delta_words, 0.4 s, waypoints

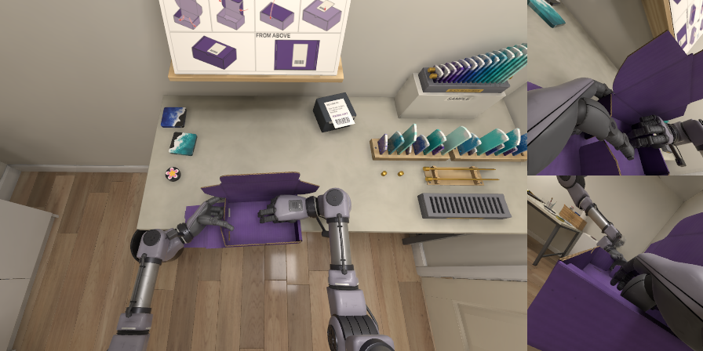R 23 785 153, -53 85 -2, -85 -53 -3, 34, tips 19 27 123, 23 76 126, 5 76 125, -11 40 66, -27 38 59. L -103 752 166, 100 3 -1, 0 -19 -98, 92, tips 15 2 125, 26 -102 123, 5 -107 124, -11 -40 66, -27 -38 59. Base. Head 0 69. Camera 1661, 0 93 36, 100 0 0

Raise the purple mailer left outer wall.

R left 1 down 10 near 4 tipaway 0 open 37t490462499i500500500m500500500r500500500l500500500 L left 39 up 16 away 1 cw 1 tipright 2 close 9t500493500i500504502m500501500r500500500l500500499 B500500500
